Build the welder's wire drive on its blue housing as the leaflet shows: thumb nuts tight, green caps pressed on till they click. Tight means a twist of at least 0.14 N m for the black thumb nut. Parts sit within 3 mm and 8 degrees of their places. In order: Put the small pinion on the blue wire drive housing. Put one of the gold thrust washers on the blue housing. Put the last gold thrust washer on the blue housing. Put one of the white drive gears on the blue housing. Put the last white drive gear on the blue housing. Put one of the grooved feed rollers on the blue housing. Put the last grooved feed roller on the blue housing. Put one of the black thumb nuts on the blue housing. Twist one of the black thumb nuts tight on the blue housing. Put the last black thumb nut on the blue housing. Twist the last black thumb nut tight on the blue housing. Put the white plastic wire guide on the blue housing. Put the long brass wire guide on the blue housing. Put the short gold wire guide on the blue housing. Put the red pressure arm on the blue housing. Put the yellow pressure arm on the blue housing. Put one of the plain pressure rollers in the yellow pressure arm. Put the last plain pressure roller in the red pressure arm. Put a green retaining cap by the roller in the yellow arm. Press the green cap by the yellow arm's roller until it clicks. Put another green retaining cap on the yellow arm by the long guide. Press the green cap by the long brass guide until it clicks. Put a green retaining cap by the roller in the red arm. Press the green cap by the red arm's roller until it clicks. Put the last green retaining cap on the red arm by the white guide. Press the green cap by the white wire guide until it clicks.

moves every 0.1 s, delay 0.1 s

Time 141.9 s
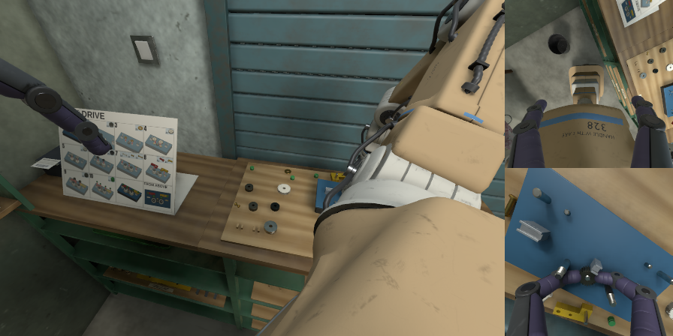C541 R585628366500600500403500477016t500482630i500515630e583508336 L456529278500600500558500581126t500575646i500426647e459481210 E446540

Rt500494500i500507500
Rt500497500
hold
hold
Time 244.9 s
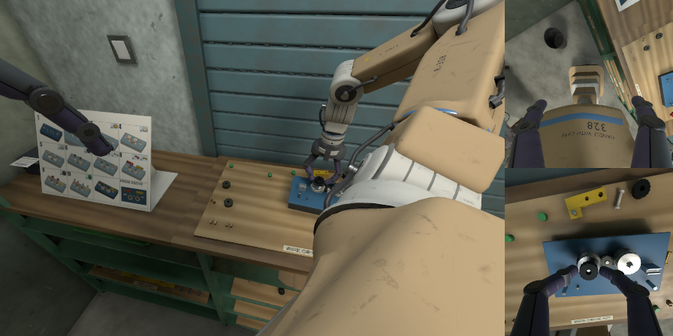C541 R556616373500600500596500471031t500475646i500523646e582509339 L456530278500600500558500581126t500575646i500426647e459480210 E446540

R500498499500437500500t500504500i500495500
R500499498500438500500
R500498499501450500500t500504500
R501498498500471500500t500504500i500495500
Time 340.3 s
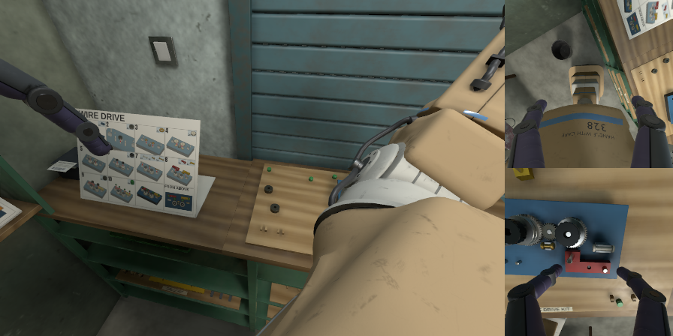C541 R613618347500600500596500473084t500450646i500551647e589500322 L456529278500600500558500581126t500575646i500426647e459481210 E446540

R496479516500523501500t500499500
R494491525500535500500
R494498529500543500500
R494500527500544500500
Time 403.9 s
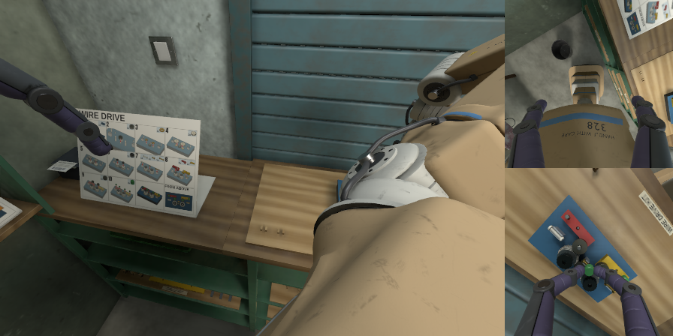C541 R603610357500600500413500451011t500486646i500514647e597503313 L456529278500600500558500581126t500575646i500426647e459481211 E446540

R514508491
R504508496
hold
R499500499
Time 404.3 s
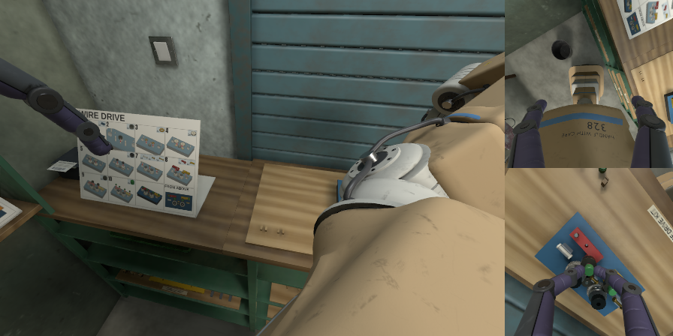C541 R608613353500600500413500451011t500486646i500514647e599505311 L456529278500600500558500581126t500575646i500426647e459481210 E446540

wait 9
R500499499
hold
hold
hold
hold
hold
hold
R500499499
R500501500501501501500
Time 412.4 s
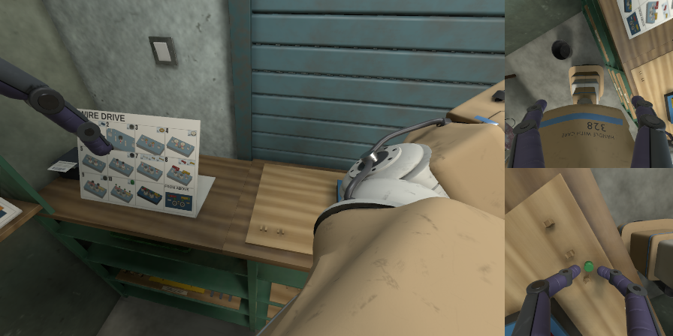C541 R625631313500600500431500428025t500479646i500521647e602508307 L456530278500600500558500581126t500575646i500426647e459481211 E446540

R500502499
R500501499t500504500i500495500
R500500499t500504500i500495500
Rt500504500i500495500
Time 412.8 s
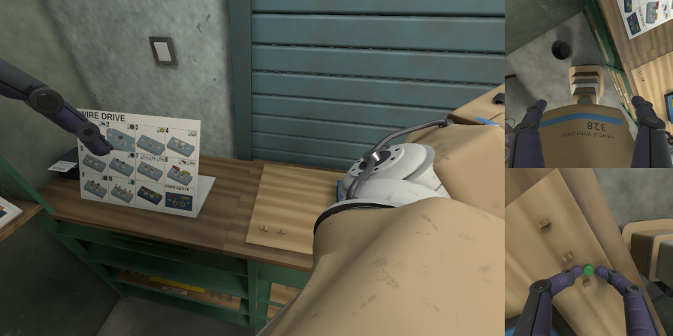C541 R625632313500600500431500428018t500483646i500518647e604510307 L456530278500600500558500581126t500575646i500426647e459481211 E446540

Rt500504500i500494500
Rt500504500
Rt500499500i500496499
Rt500502499i500493498
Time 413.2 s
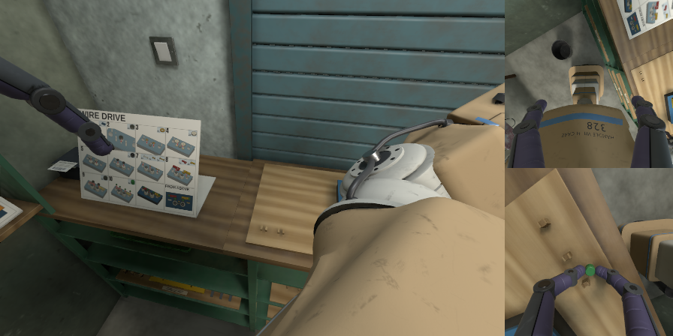C541 R625632313500600500431500428013t500487646i500517647e604510307 L456530278500600500558500581126t500575646i500426647e459481211 E446540

Rt500506497i500488495
Rt500509496i500485494
R501499500
R500490500t500507497
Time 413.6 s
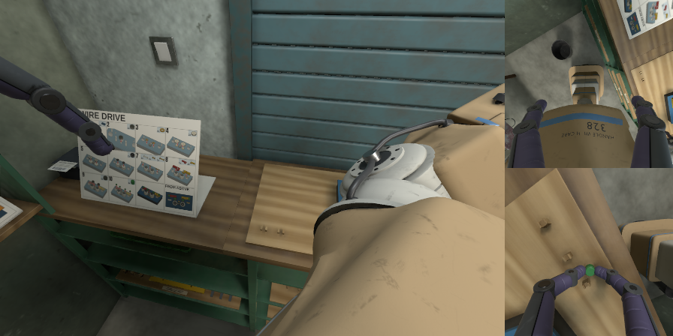C541 R625633313500600500431500428011t500488645i500515646e604510307 L456530278500600500558500581126t500575646i500426647e459481211 E446540

R499480501
R497476508
R496477519500501500500
R494478534
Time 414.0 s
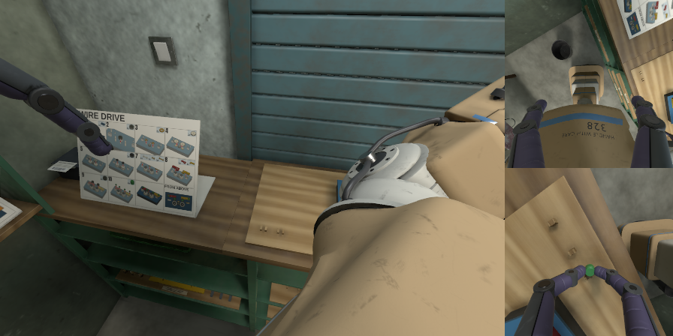C541 R625627315500600500431500428010t500488645i500515646e600505307 L456530278500600500558500581126t500575646i500426647e459481211 E446540

R492478545500502500500
R490479548
R491481544501502501500
R493488538
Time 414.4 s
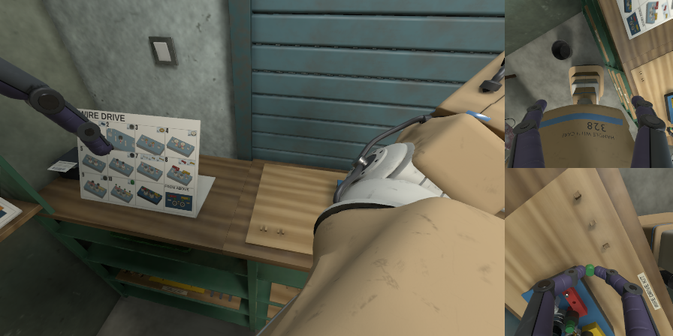C541 R622618331500600499429500429010t500488645i500515646e593499314 L456530278500600500558500581126t500575646i500426647e459481211 E446540

R494495529501501500500
R497501518
R498505508
R500504502
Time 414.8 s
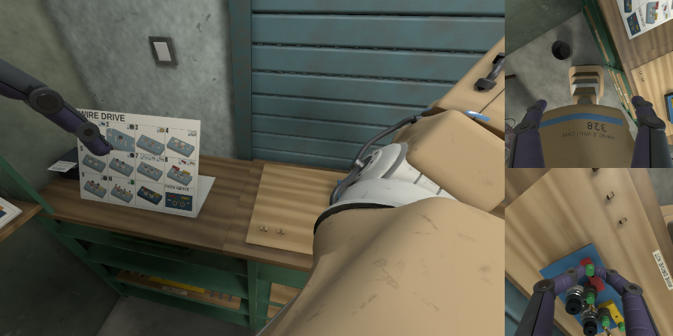C541 R620616344500600500428500431010t500488645i500515646e591500319 L456530278500600500558500581126t500575646i500426647e459481210 E446540

hold
hold
hold
hold
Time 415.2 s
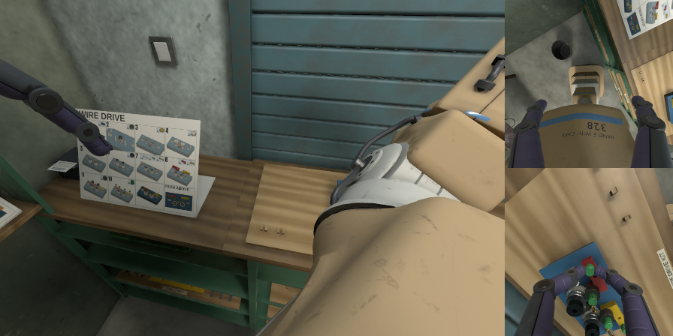C541 R620617345500600500428500431010t500488645i500515646e591501320 L456530278500600500558500581126t500575646i500426647e459481210 E446540

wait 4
R500499499
R501500500
R501502500
R501503499
R500504499
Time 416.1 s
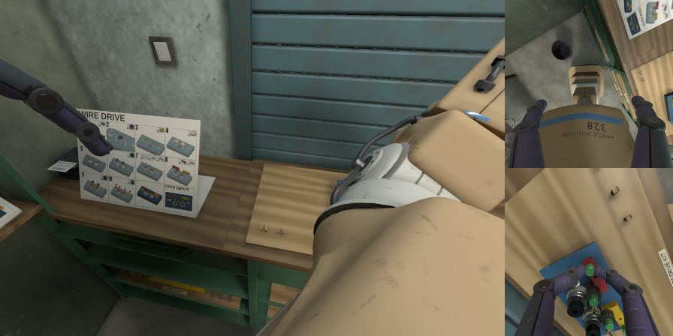C541 R620618346500600500428500431010t500488645i500515646e592502320 L456530278500600500558500581126t500575646i500426647e459481210 E446540

R500504499500500500500
R500504499
hold
hold
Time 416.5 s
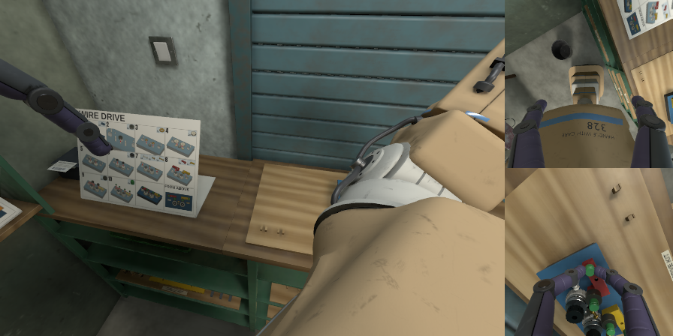C541 R620620346500600500428500431010t500488645i500515646e593503321 L456530278500600500558500581126t500575646i500426647e459481210 E446540

hold
Rt500505498i500493497
Rt500501500i500499500
R500498499t500498500i500502500
Rt500496500i500503500
Ri500503500
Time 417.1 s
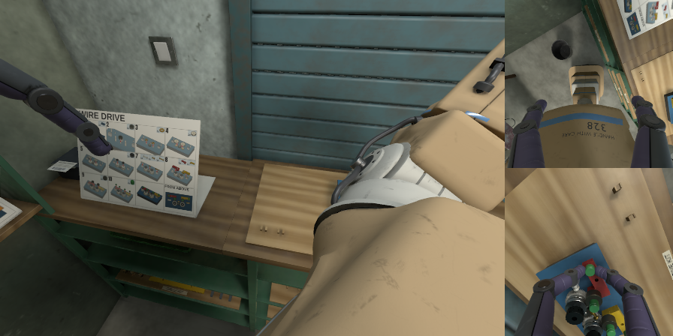C541 R620620346500600500428500431013t500487646i500516647e593503321 L456530278500600500558500581126t500575646i500426647e459481210 E446540

hold
Rt500497500i500501500
hold
R500498498
R500497498t500499501
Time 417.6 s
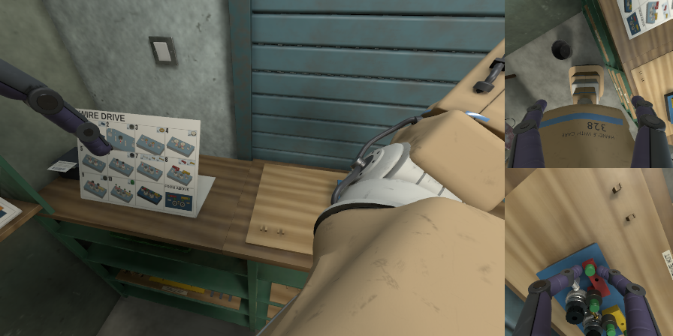C541 R620620346500600500428500431020t500482645i500519646e593503321 L456530278500600500558500581126t500575646i500426647e459481210 E446540

R500494498
R500490499
R499488499t500505500i500495500
R499490498t500506500
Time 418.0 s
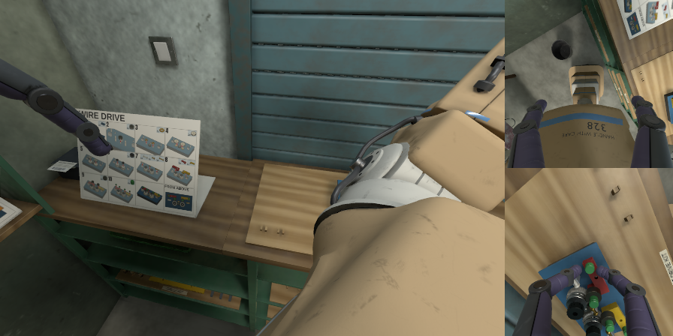C541 R620618346500600500428500431021t500481646i500519646e592502321 L456530278500600500558500581126t500575646i500426647e459481210 E446540

R499494498t500506500
Rt500505500i500495500
R500499499t500506500i500495500
Rt500506500i500495500
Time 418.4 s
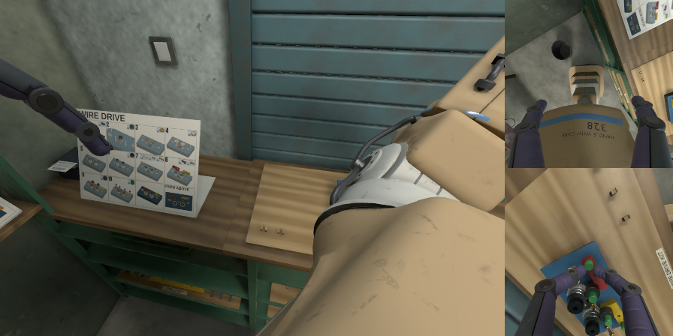C541 R620616346500600500428500431007t500488646i500513647e591500320 L456530278500600500558500581126t500575646i500426647e459481210 E446540

R499500498t500506500i500495500
Ri500495500
R500500499i500495500
R500501499t500506498i500493497
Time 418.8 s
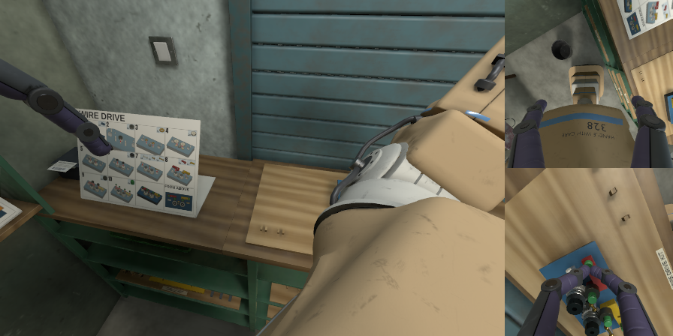C541 R619616345500600500428500431000t500494647i500508647e591500320 L456530278500600500558500581126t500575646i500426647e459481210 E446540

R500503499t500505498
R500503498t500504498i500494498
R500505498t500508497i500491496
R500506498
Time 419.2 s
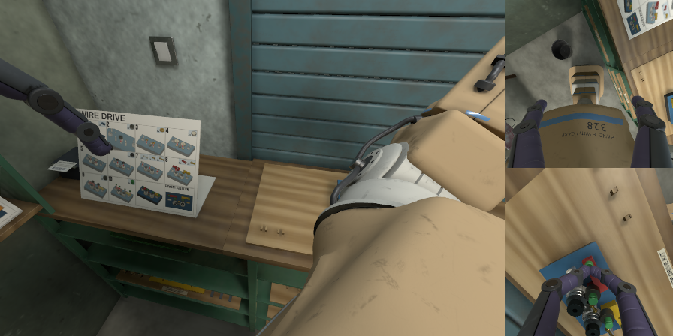C541 R620617346500600500428501431000t500495646i500508647e592501320 L456530278500600500558500581126t500575646i500426647e459481211 E446540

R500506499
Rt500507497
R499506498
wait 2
R499499498
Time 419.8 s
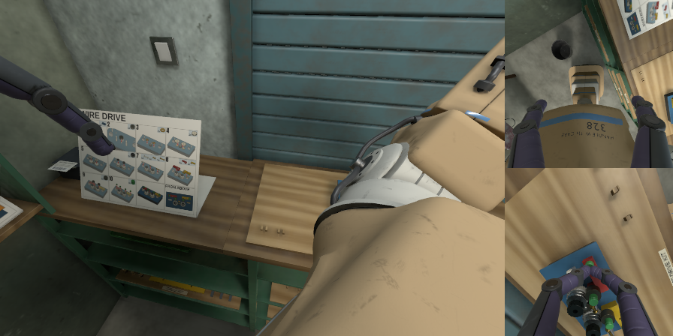C541 R620617346500600501428501431000t500495646i500508646e592502321 L456530278500600500558500581126t500575646i500426647e459481211 E446540

R499491498
R499482498
R498473498t500505497
R494465499t500495500i500501499
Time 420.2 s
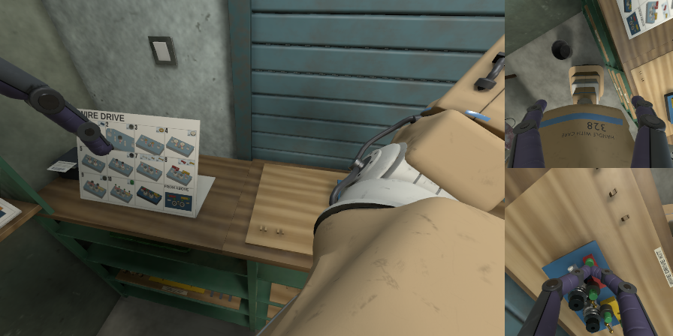C541 R619613345500600500428500431000t500496646i500508647e590499319 L456530278500600500558500581126t500575646i500426647e458481210 E446540

R489461501t500481501i500520501
R483461504t500464500i500529501e467476505
R478462506i500532500e445480530
R476467505t500479499e439491543
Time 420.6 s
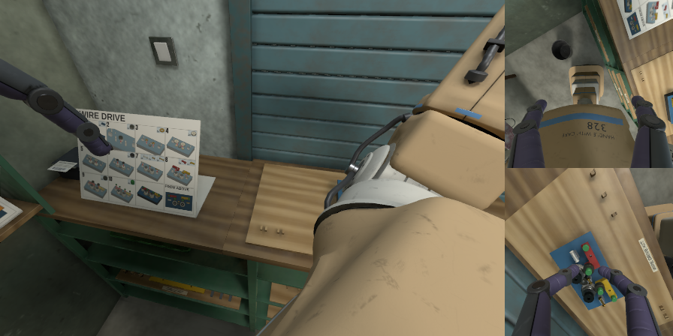C541 R614598347501600500428501431041t500470647i500527648e581489317 L456530278500600500558500581126t500575646i500426647e459481211 E446540

R478473503i500511499e449502538
R485480502e468506525
R492487500e485506514
Re496504507
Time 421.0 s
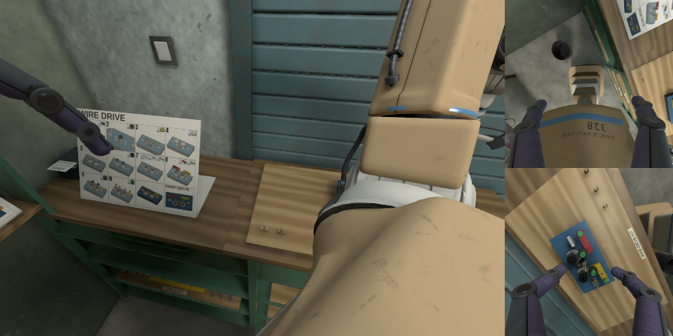C541 R607588349501600500428501431069t500457646i500542647e559487331 L456530278500600500558500581126t500575646i500426647e459481210 E446540

hold
R500499499500500501500
hold
hold
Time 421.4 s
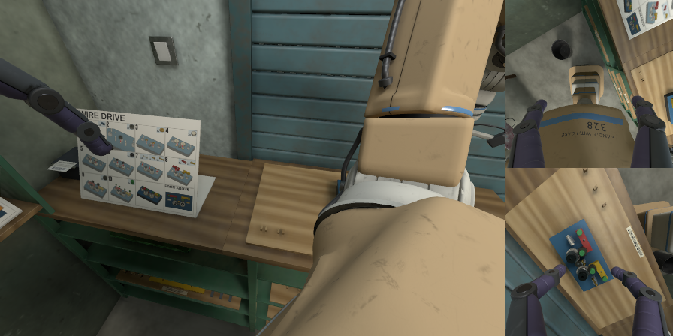C541 R606587349500600500428500431069t500457646i500543647e557488333 L456530278500600500558500581126t500575646i500426647e459481210 E446540

R500498498
hold
hold
hold
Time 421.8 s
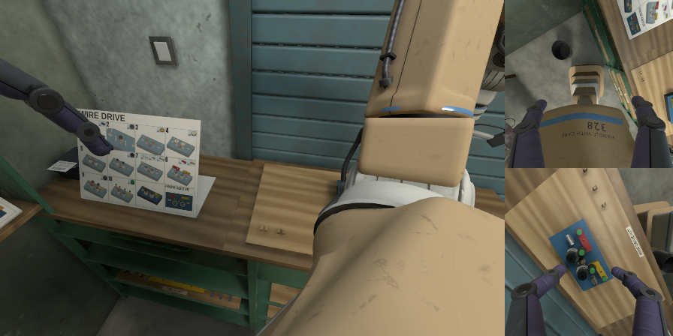C541 R606587349500600500428500431069t500457646i500543647e557488332 L456530278500600500558500581126t500575646i500426647e459481210 E446540

hold
hold
hold
hold
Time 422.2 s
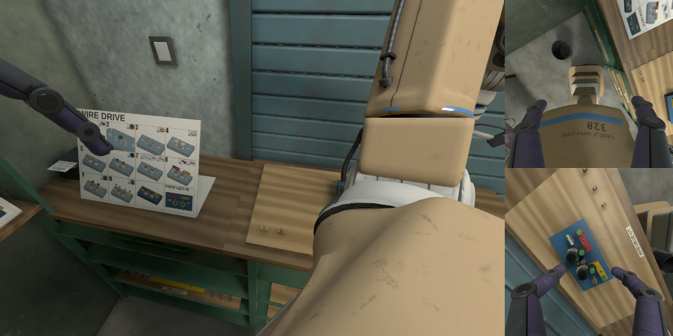C541 R606587349500600500428500431069t500457646i500543647e557488332 L456530278500600500558500581126t500575646i500426647e459481210 E446540

done
